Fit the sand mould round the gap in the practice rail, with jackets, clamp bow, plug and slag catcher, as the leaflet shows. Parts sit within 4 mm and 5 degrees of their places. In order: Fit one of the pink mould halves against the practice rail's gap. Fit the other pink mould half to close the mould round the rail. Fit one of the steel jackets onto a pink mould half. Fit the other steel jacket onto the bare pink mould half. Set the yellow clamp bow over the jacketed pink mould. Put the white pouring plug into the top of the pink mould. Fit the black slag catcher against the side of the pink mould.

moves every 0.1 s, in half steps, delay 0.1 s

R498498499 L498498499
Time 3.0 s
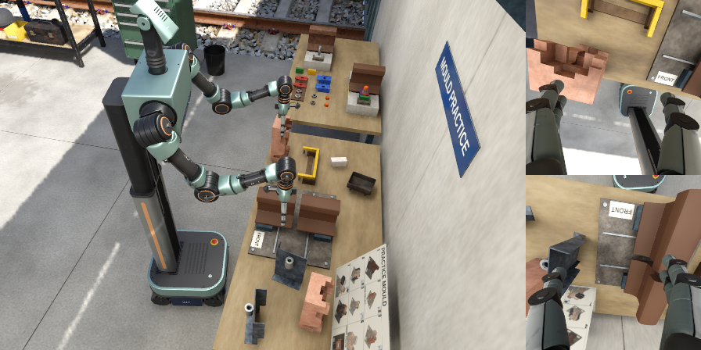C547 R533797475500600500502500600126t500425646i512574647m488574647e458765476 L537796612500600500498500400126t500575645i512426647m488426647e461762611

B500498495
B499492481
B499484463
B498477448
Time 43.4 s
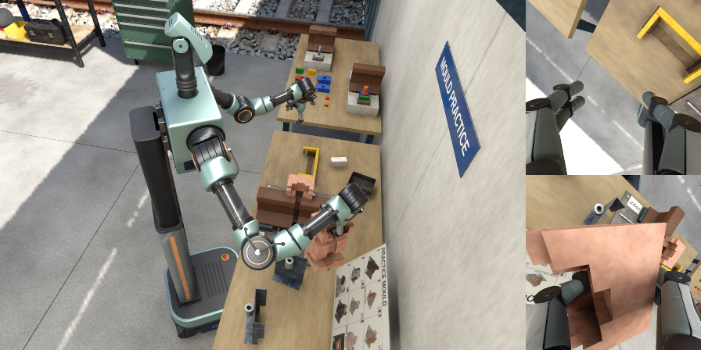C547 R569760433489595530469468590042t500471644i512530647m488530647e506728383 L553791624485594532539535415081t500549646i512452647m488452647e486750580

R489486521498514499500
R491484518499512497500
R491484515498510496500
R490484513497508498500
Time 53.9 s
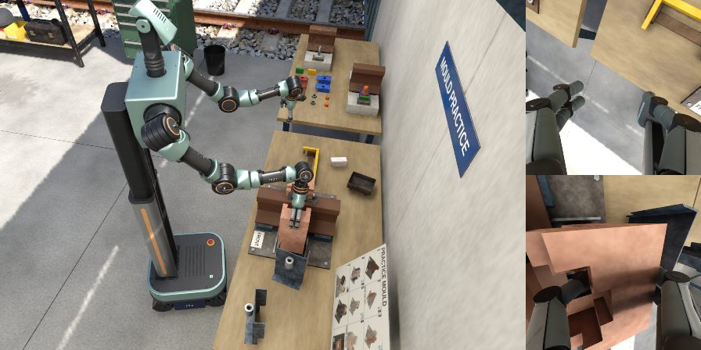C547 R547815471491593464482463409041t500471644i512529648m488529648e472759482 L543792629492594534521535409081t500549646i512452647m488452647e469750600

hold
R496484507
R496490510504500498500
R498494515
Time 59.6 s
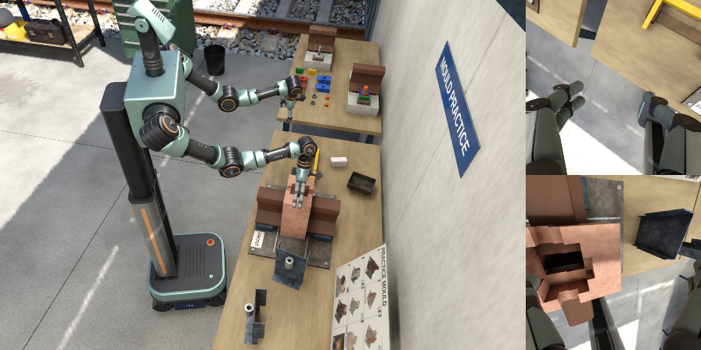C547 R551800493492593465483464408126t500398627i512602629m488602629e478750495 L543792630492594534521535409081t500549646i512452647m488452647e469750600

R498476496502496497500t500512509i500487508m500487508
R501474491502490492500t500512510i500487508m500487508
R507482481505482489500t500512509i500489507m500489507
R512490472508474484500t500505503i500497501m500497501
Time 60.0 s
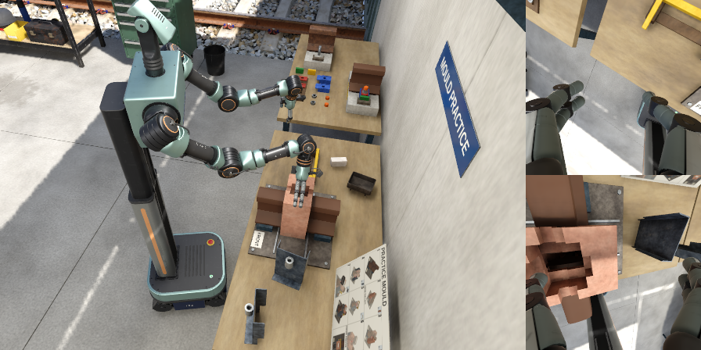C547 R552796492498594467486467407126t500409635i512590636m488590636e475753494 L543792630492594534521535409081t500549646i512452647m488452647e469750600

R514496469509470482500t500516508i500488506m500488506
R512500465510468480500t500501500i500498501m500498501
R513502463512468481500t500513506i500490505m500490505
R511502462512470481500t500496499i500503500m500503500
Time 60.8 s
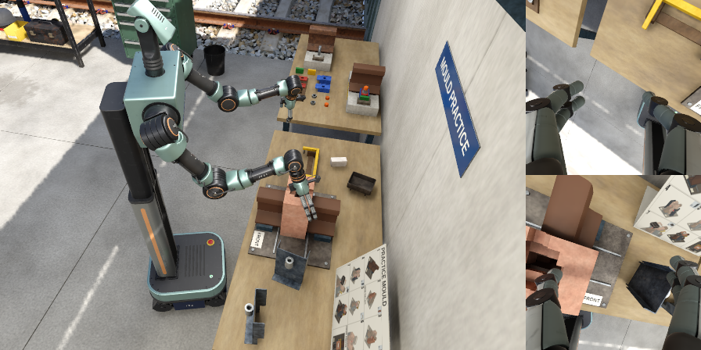C547 R558796477534594490524481405126t500429646i512574645m488574645e462766472 L543791630492594534521535409081t500549646i512452647m488452647e469750600

R490494444515468483500
R483492440515468483500t500494497
R478490437517468484500
R478492437517468487500
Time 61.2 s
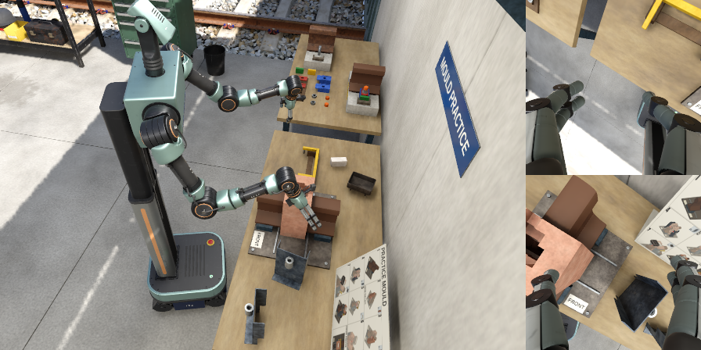C547 R556795465545589509544487411126t500416640i512583642m488583642e453766447 L543791630492594534521535409081t500549646i512452647m488452647e469750600

R478494440517468487500
R479496442519468488500
R480496445519470488500
R479496442519470488500
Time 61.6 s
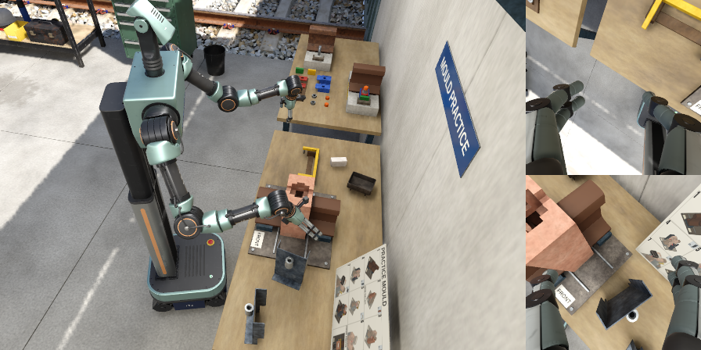C547 R553794454548583529561492421126t500416640i512583642m488583642e446758428 L543791629492594534521535409081t500549646i512452647m488452647e469750600

R476496443521470489500
R473496441521470489500
R468494441520470491500
R462492436520468491500
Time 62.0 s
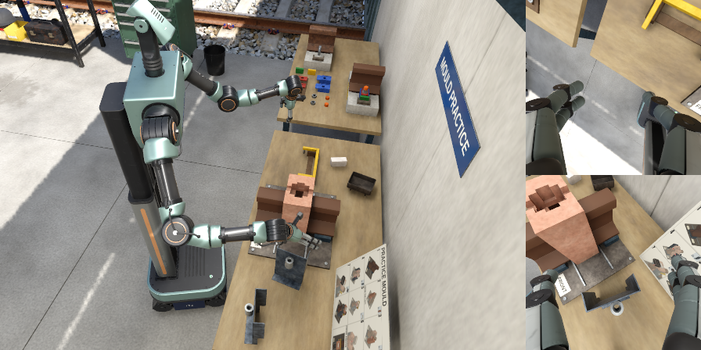C547 R547793440544573553578497438126t500416640i512583642m488583642e441744410 L543791630492594534521535409081t500549646i512452647m488452647e469750600

R457490433521468492500
R459488442519472493500
R466488453516478493500
R476492471509486496500
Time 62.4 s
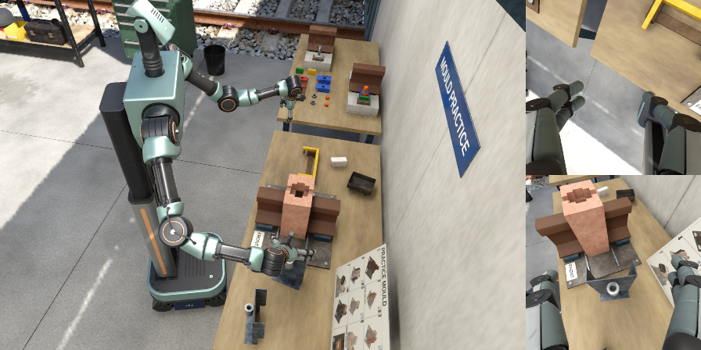C547 R539792426535561571590500456126t500416640i512583642m488583642e444739407 L543791629492594534521535409081t500549646i512452647m488452647e469750600

R487494490504494498500
R494496501
hold
hold
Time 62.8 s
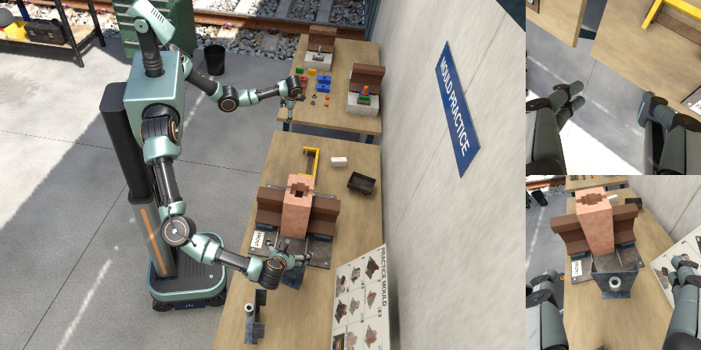C547 R537791424533558574591500460126t500416640i512583642m488583642e444739408 L543791630492594534521535409081t500549646i512452647m488452647e469750600

hold
hold
R499500502
hold
hold
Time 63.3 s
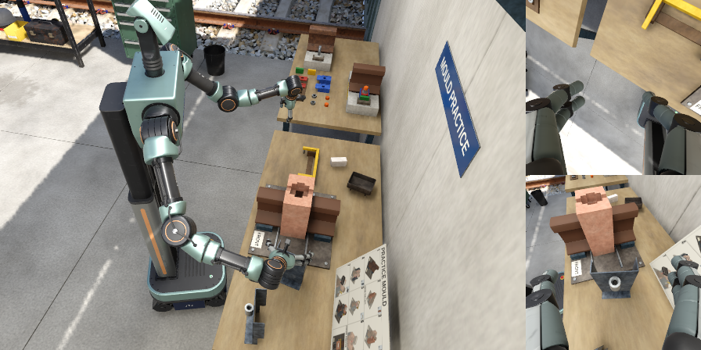C547 R537791424533559574591500460126t500416640i512583642m488583642e445740408 L543791629492594534521535409081t500549646i512452647m488452647e469750600

hold
R496502502 L496502502
R496514502e507520504 L496516502e503514499
R498530503e507538504 L497534501e503530499
R498544503e506548506 L497546501e503540499
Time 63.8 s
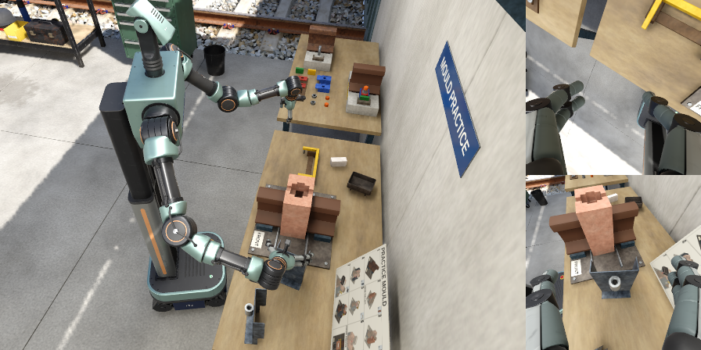C547 R537794424533559574592500460126t500416640i512583642m488583642e445743408 L543794630492594534521535409081t500549646i512452647m488452647e469753600

R499546502e507548507 L499546502e503538499
R496544502e506546506 L498544503e502540501
R496532502e503540499 L496532502e504536500
R494518501e500530496 L496520502e504532500
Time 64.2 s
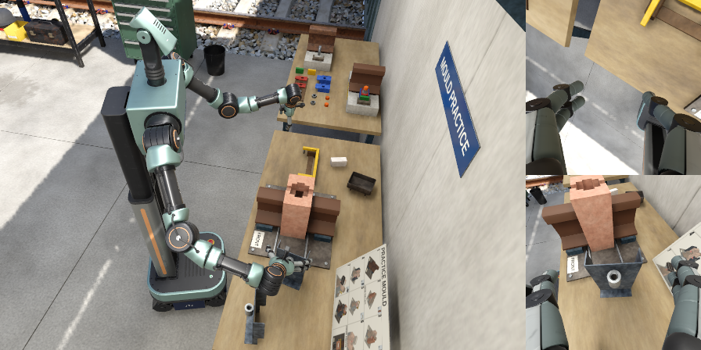C547 R537804424532558574592500460126t500416640i512583642m488583642e445753409 L543804630492594534521535409081t500549646i512452647m488452647e469762600

hold
R496496502500500500500
hold
hold
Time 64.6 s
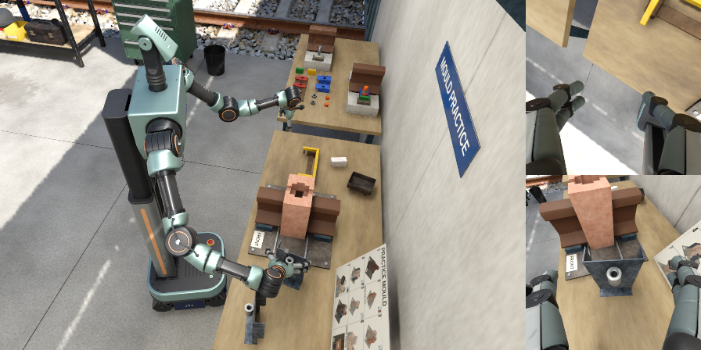C547 R537806424532559574592501460126t500416640i512583642m488583642e445754408 L543806629492594534521535409081t500549646i512452647m488452647e469764600

hold
R500516504
R501536510 L497498501
R506546525
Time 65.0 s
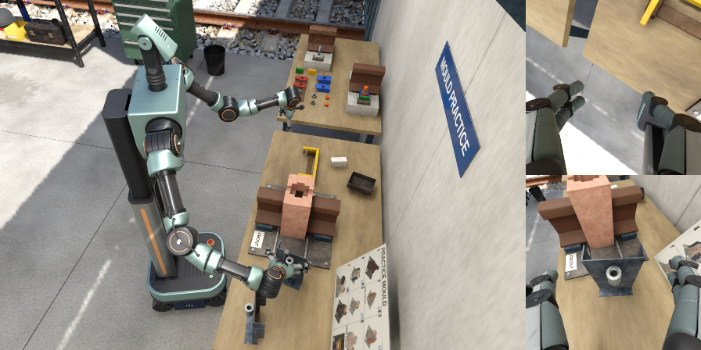C547 R537810424532558574592501460126t500416640i512583642m488583642e446756410 L543806630492594534521535409081t500549646i512452647m488452647e469764600

R511546535
R516542543498500499500
R518536547
R514526539
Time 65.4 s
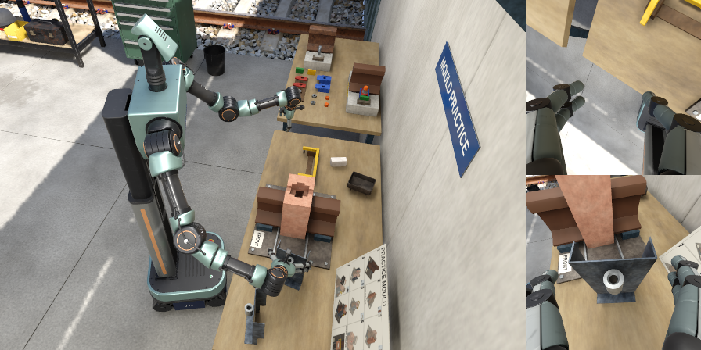C547 R540819432532558574592500460126t500416640i512583642m488583642e449761416 L543806629492594534521535409081t500549646i512452647m488452647e469764600

R508516526
R502506513
R499500506
hold
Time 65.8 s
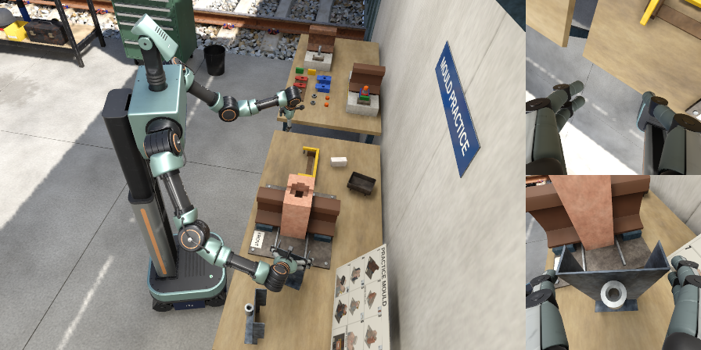C547 R542822436533559574592500460126t500416640i512583642m488583642e452765420 L543806629492594534521535409081t500549646i512452647m488452647e469764600

hold
Rt500506503i500495503m500494503
Rt500506504i500494504
Ri500494503m500494503
Rt500503502i500493503m500496503
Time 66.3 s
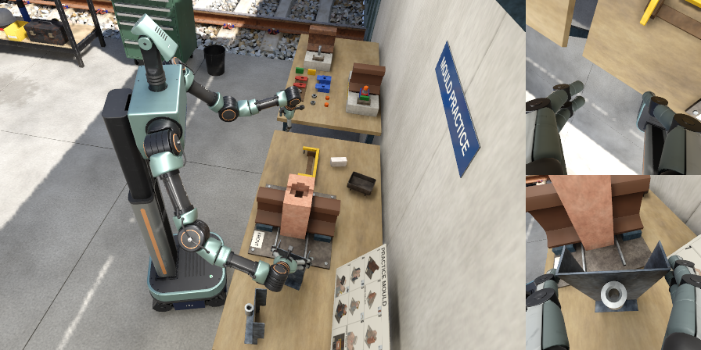C547 R542822436533559574592500460126t500421644i512578645m488578644e452765420 L543806629492594534521535409081t500549646i512452647m488452647e469764600

Rt500504502i500493502m500496502
Ri500499500m500496502
Rt500504501i500502500m500494501
Rt500498499
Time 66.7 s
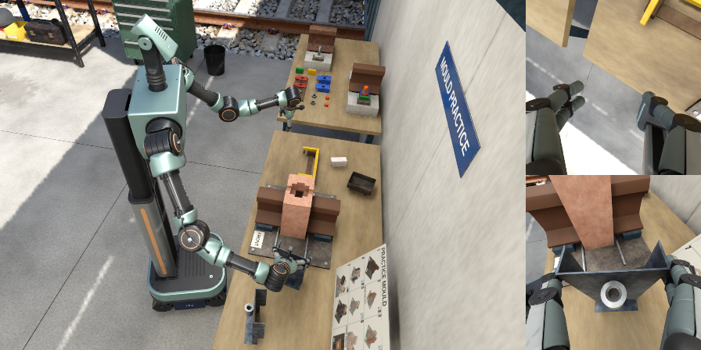C547 R542822436532559574592500460126t500424645i512576645m488573647e452765420 L543806629492594534521535409081t500549646i512452647m488452647e469764600

Rt500498499i500502500m500495500
Rt500507503i500493503m500496502
Rt500525507i500480506m500483505
Rt500541507i500468507m500469505
R497494501t500545505i500466506m500464504
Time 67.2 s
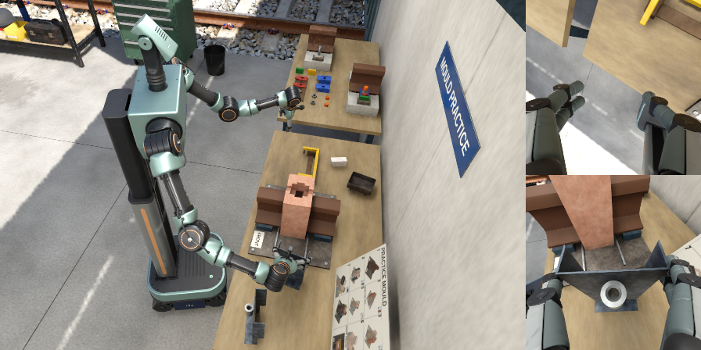C547 R542822436532559574592500460126t500426646i512575646m488570647e452765420 L543806629492594534521535409081t500549646i512452647m488452647e469764600

R497478501t500545504i500467506m500461503
R499456502
R500440507m500460503
R499438513501498498500
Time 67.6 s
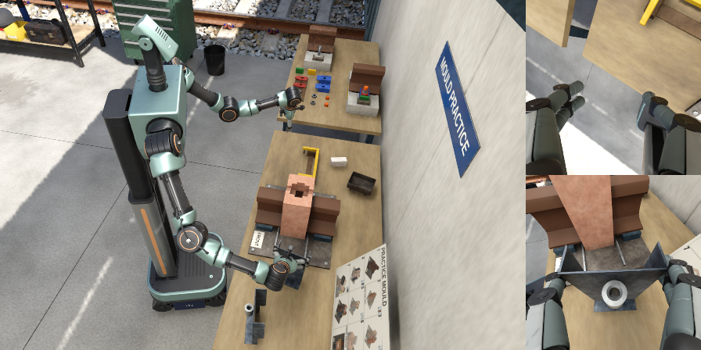C547 R543818436532559574591500460123t500430647i512571647m488569647e449763417 L543806629492594534521535409081t500549646i512452647m488452647e469764600

R496448526500494500500
R501464540500492500500
R508484564500488500500
R510496583500486500500
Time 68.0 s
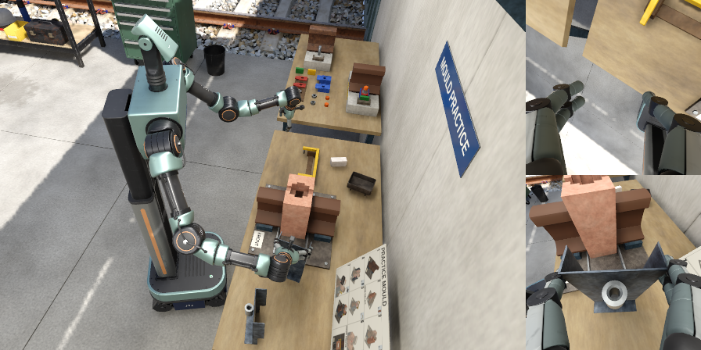C547 R543811441530559575593500463123t500430647i512571647m488569647e449762416 L543806629492594534521535409081t500549646i512452647m488452647e469764600

R510500598501484498500
R509502600501484498500
R506504593500486500500
R504506578498488499500
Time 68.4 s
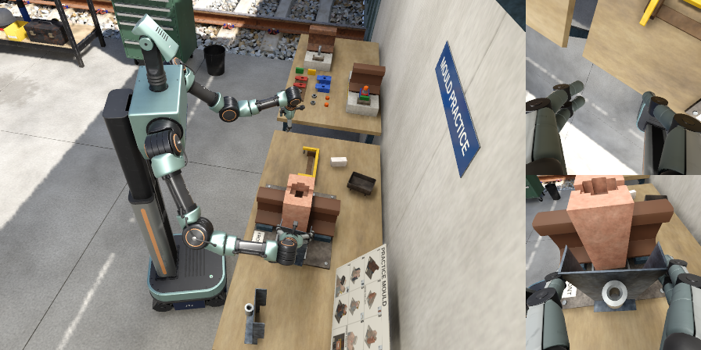C547 R546813463520558579597500475123t500430647i512571647m488569647e456771430 L543806629492594534521535409081t500549646i512452647m488452647e469764600

R501506559498492499500
R500500538500494500500
R498494518
hold
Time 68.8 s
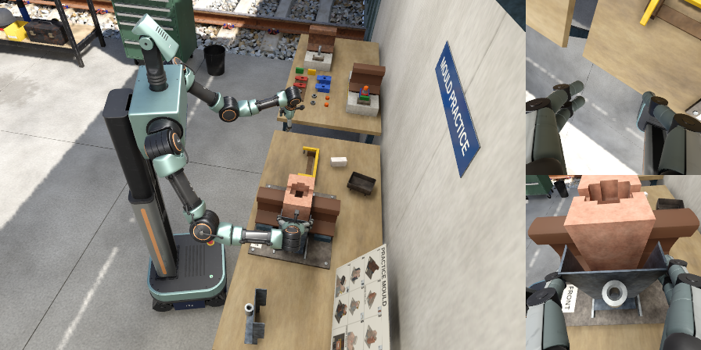C547 R547816475515558580598501481123t500430647i512571647m488569647e459773437 L543806630492594534521535409081t500549646i512452647m488452647e469765599

R496492500
hold
hold
Rt500542504m500459503
R496492502498500499500
